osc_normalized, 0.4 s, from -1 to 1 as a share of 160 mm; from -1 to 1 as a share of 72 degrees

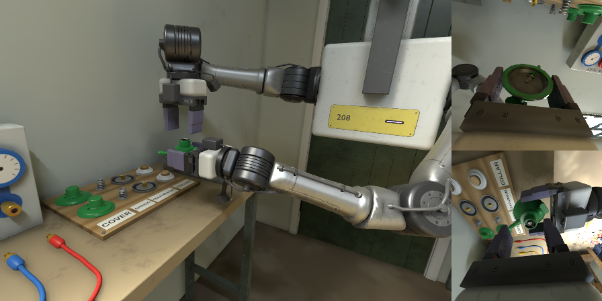R 455 -363 205, 0 0 -100, -4 100 0, 58. L 458 -354 140, 5 -100 0, 100 5 0, 78. Base. Camera 842 -6 294, -82 -51 -27, -53 84 4

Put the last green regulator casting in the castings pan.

[0.014, 0.028, -0.162, 0.000, 0.000, 0.000, -0.23, 0.000, 0.000, 0.000, 0.000, 0.000, 0.000, -0.45, 0.000, 0.000, 0.000]
